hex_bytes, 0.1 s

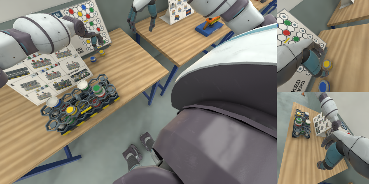R 22 326 539, 1 100 1, -100 1 -7, 67, tips 22 14 153, 34 101 155, 9 102 155. L -320 553 674, 1 100 -2, -14 -2 -99, 66, tips 22 -15 153, 34 -101 155, 9 -101 155. Base. Head -38 64. Camera 651, 0 90 43, 100 0 0

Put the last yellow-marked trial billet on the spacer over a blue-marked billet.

8008008008008008007038008008008008008008008008008007F884C800800800723800800800800800800800800800800800800800800
